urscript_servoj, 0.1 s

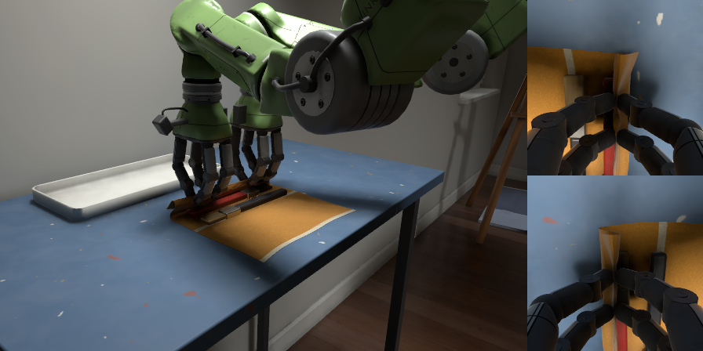R joints -14 -23 53 73 134 128 -20, 427 -114 895, 0 0 -100, -98 21 0, 0, tips 18 -8 148, 18 8 148, -18 6 148, -18 -9 148. L joints -27 -2 33 74 131 132 -34, 453 11 895, 0 0 -100, 98 -21 0, 0, tips 18 8 147, 18 -7 147, -18 -6 147, -18 9 147. Torso joints 812. Base. Camera 41 583 1148, 44 -84 -30, -88 -47 3
servoj([-0.2410, -0.4036, 0.9248, 1.2717, 2.3323, 2.2425, -0.3526]) # right
rq_move(255) # right
set_thumb([0.018, -0.008, 0.148]) # right
set_index([0.018, 0.008, 0.148]) # right
set_middle([-0.018, 0.006, 0.148]) # right
set_ring([-0.018, -0.009, 0.148]) # right
servoj([-0.4654, -0.0371, 0.5802, 1.2855, 2.2926, 2.3100, -0.5910]) # left
rq_move(255) # left
set_thumb([0.018, 0.008, 0.147]) # left
set_index([0.018, -0.007, 0.147]) # left
set_middle([-0.018, -0.006, 0.147]) # left
set_ring([-0.018, 0.009, 0.147]) # left
set_torso([0.812])
set_base([0.000, 0.000, 0.0000])

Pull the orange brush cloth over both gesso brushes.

servoj([-0.2699, -0.4748, 0.9338, 1.3340, 2.3285, 2.2493, -0.3274]) # right
set_thumb([0.018, 0.011, 0.138]) # right
set_index([0.018, -0.018, 0.134]) # right
set_middle([-0.018, -0.019, 0.133]) # right
set_ring([-0.018, 0.016, 0.134]) # right
servoj([-0.4791, -0.1230, 0.6085, 1.3550, 2.2772, 2.3329, -0.5932]) # left
set_thumb([0.018, -0.009, 0.139]) # left
set_index([0.018, 0.017, 0.134]) # left
set_middle([-0.018, 0.018, 0.133]) # left
set_ring([-0.018, -0.015, 0.134]) # left
set_base([0.000, 0.000, -0.0001])
